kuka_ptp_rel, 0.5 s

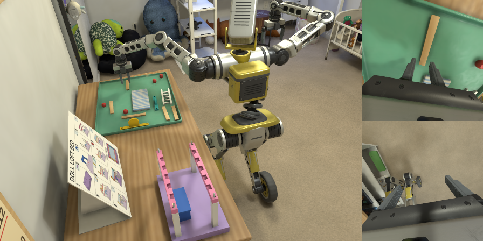R joints -5 115 27 116 -58 97 -145, 321 -338 220, 0 0 -100, 0 -100 0, 110. L joints 110 20 120 54 52 74 -66, 448 586 59, -1 0 -100, -4 -100 0, 34. Torso joints 237. Base. Camera -1204 576 913, 79 -15 -60, -25 -97 -8

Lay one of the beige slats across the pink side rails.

R: PTP_REL {A1 -0.47, A2 0.28, A3 0.05, A4 -0.27, A5 0.03, A6 -0.26, A7 -0.18}
L: PTP_REL {A1 -0.32, A2 0.13, A3 0.07, A4 -0.56, A5 -0.02, A6 0.17, A7 0.33}
SET_base({forward 31.8, left 0.0, turn_left 0.00})
